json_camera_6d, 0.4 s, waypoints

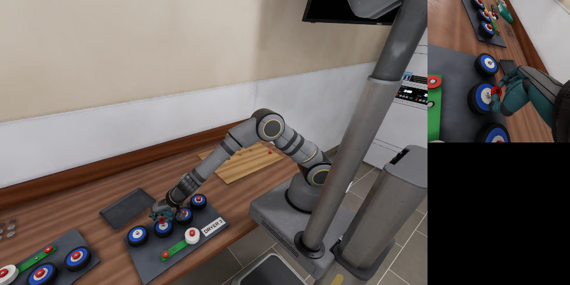R -193 294 750, -3 85 52, -99 -9 10, 9, tips 14 24 90, 15 53 92, 6 38 53. Base. Camera 1540, 3 -86 -51
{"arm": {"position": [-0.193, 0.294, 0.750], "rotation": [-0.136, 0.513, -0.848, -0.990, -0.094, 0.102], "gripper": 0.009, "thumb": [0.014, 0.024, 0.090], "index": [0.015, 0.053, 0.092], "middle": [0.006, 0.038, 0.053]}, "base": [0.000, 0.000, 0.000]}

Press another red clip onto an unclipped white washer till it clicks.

{"arm": {"position": [-0.192, 0.303, 0.756], "rotation": [-0.136, 0.513, -0.848, -0.990, -0.094, 0.102], "gripper": 0.000, "thumb": [0.014, 0.029, 0.088], "index": [0.016, 0.047, 0.089], "middle": [0.006, 0.037, 0.053]}, "base": [0.000, 0.000, 0.000]}
